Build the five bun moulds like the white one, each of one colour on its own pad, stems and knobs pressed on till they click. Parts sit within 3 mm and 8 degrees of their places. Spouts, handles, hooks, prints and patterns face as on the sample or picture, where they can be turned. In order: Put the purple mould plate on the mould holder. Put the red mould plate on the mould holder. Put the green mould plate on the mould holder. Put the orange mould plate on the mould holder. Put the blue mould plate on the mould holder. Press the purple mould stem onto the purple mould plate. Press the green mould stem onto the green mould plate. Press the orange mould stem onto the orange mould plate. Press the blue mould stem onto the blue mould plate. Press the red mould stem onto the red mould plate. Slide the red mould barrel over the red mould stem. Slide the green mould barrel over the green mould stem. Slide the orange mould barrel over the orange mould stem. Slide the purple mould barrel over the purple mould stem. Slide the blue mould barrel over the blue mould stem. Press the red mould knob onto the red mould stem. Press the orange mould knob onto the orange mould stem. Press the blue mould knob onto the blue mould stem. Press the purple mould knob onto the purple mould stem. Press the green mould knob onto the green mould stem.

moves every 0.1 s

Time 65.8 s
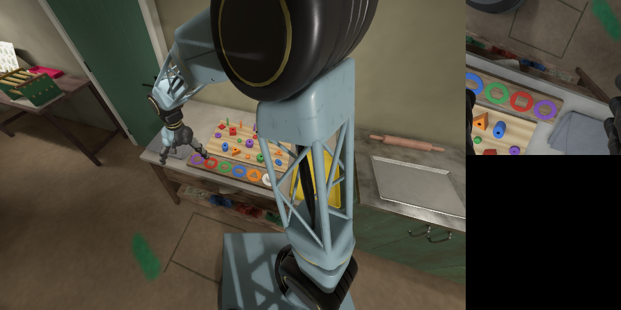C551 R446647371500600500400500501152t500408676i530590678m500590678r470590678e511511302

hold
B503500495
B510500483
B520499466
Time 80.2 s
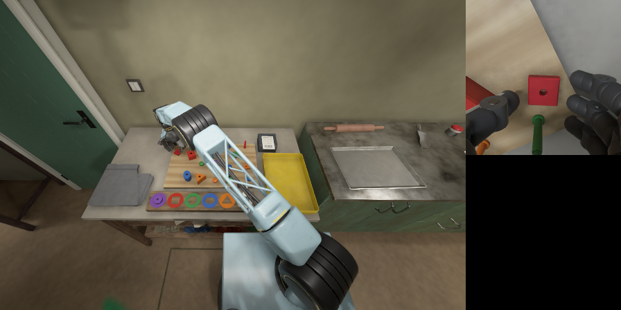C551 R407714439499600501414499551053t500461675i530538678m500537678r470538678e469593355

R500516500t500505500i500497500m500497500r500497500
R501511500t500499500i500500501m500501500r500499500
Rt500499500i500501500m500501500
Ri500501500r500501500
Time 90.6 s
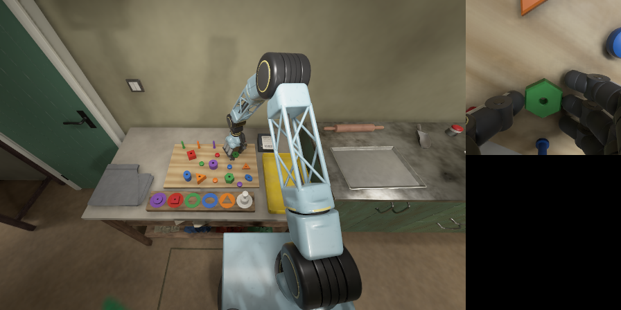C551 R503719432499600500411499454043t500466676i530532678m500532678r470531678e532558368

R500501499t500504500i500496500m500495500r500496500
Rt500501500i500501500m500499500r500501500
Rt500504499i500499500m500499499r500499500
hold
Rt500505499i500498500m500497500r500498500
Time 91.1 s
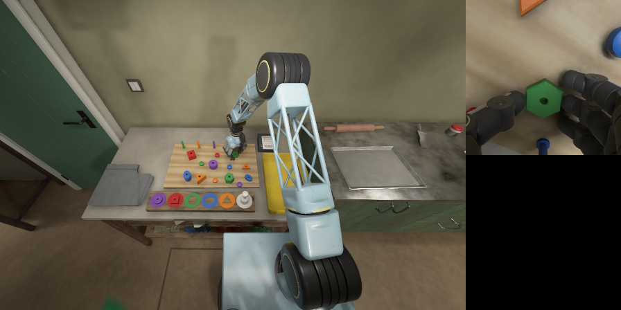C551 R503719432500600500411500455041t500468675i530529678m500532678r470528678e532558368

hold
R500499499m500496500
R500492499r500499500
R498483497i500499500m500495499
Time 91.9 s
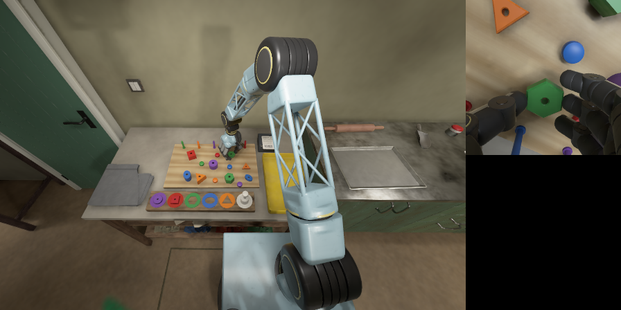C551 R497707424499600500411499455040t500469675i530527677m500532679r470526678e529547360

R469489457499499500500
R468493456
R468497456499499500500
R469499456
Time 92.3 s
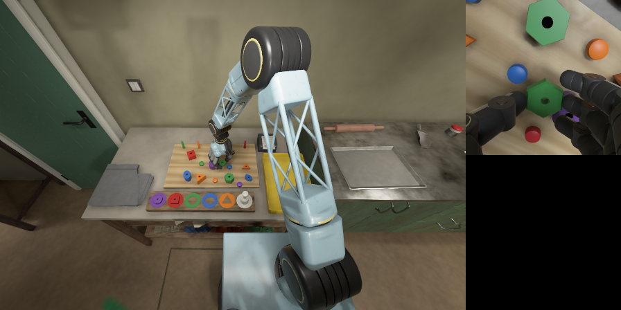C551 R482704403499600500412499453040t500469675i530527677m500532679r470526678e520539351

R468499456e475489480
R468499456499499500500e474490479
R468499456
R469500456
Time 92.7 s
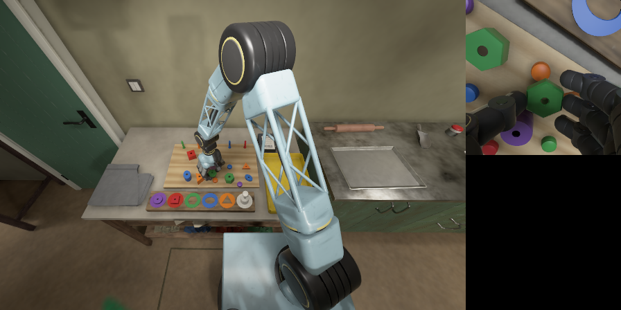C551 R468704384499600499412499453040t500469675i530527677m500532679r470526678e509535342

R469500456500499501500
R468499456
R468500456
R469501456499499500500
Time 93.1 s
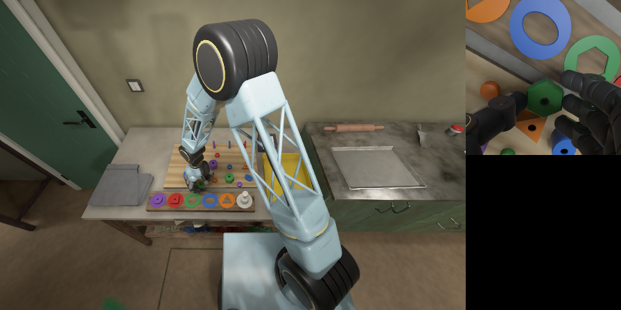C551 R454704366498600500412498452040t500469675i530527677m500532679r470526678e499533333

R470503458
R473505463
R482509475
R491511486
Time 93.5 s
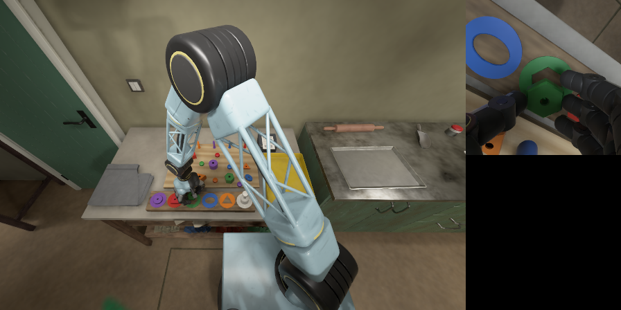C551 R445706354499600499413498451039t500469675i530527677m500532679r470526678e490533326

R497508495
hold
R500499500
hold
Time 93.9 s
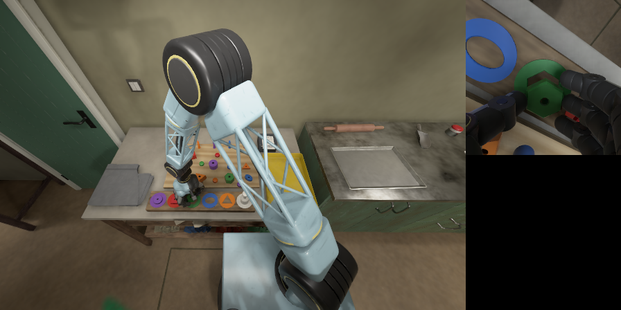C551 R444708352498600499413498451039t500469675i530527677m500532679r470526678e488535327

hold
hold
R500505501
R501511501501499500500
R501515501
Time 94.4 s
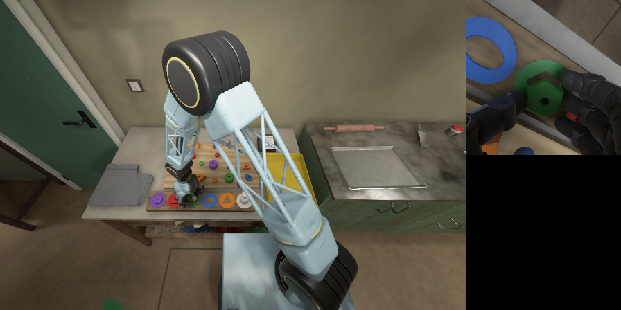C551 R444710352498600499413498451039t500469675i530527677m500532679r470526678e486536327

R500515500
R500512501
R501508501
hold
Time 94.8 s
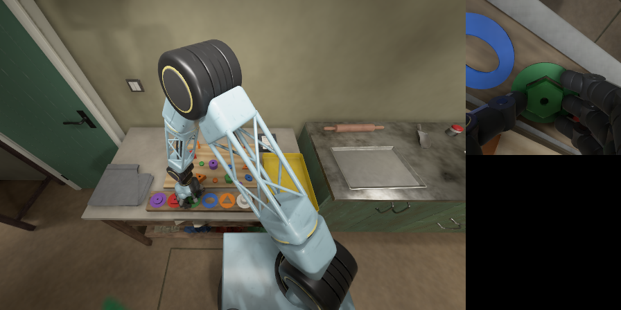C551 R444715353499600500413498450040t500469675i530527677m500532678r470526678e484540329

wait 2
Rt500502500m500497499
R500500500t500501500m500499500
Rt500499500i500501500m500501500r500501500
hold
Rt500498500i500502500m500501500r500502500
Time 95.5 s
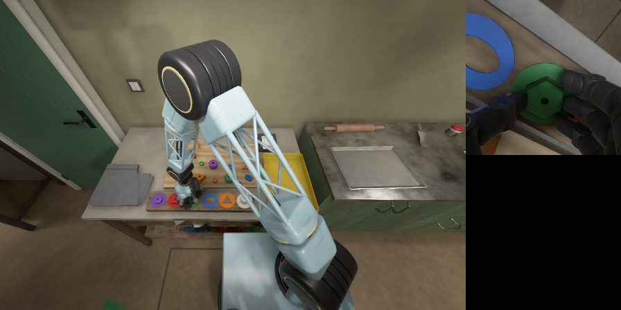C551 R444715353499600500413499450041t500468675i530527677m500533678r470526678e484540329

Rt500498500i500502500m500502500r500502500
Rt500494500i500506500m500506500r500506500
Rt500491500i500508500m500508499r500509500
Rt500490500
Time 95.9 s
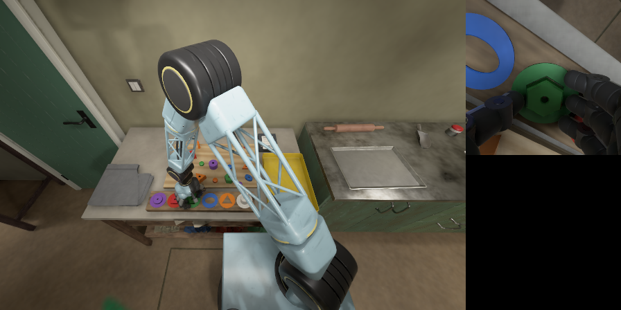C551 R444715353498600500413499450051t500464675i530533678m500538678r470532678e484540329

Rt500492500m500501499r500505500
R501498500t500497500i500503500m500499500r500504500
R503491502i500504500m500500501r500504500
R508483505
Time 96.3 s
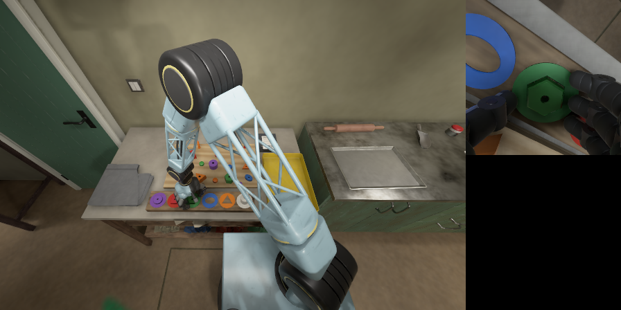C551 R444715353498600500413499450059t500458675i530537678m500540678r470538678e485539329

R519480514m500500501
R531481523m500499500e528486506
R539486530
R542491532
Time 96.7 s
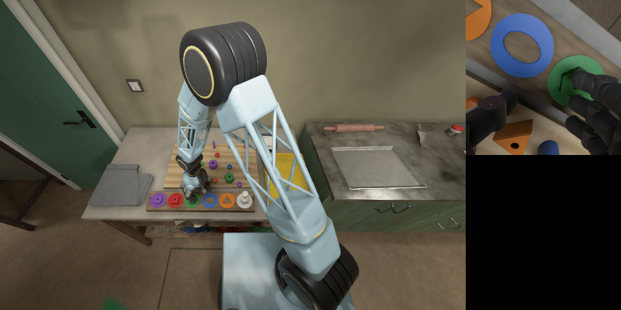C551 R456706361498600500413498450059t500458675i530540678m500540678r470540678e496533331

R544495532
R544497532
R544498532500500499500
R544499533
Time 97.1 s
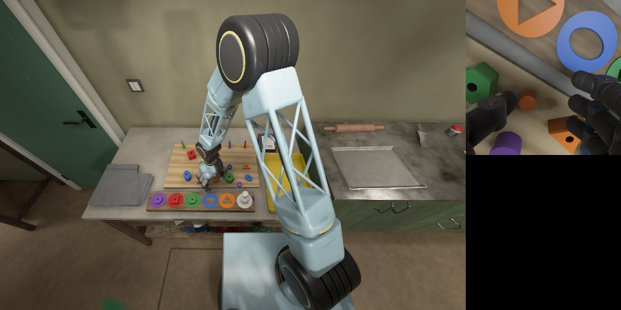C551 R474705375499600500413499450059t500458675i530540678m500540678r470540678e510532338

R543500533
R544500533
R544500533500500500500
R543500533
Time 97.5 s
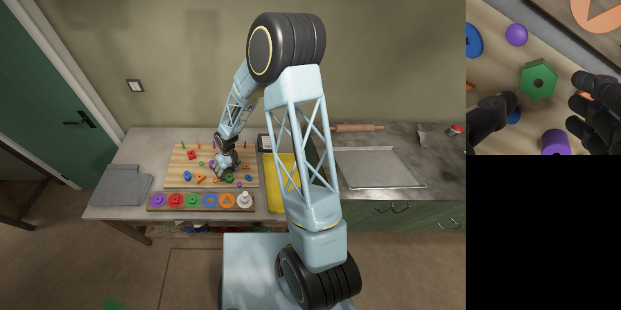C551 R493705388499600499413499450059t500458675i530540678m500540678r470540678e525533345

R544501532
R543502532e528507513
R541504530e525508512
R535505527
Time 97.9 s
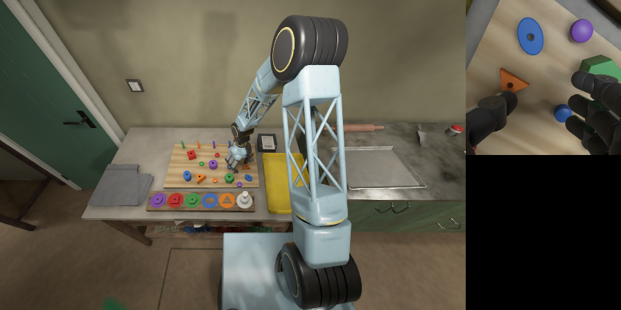C551 R509705400499600499413499450059t500458675i530540678m500540678r470540678e538536351

R524509517
R512511509
R504508503
hold
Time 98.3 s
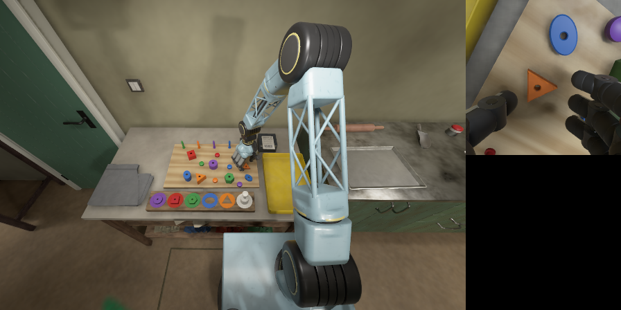C551 R518709406499600499413499450059t500458675i530540678m500540678r470540678e542540355

hold
hold
R499506500500499500500t500501501i500499501m500499500r500499501
R499513500t500502500i500499500m500498499r500499500
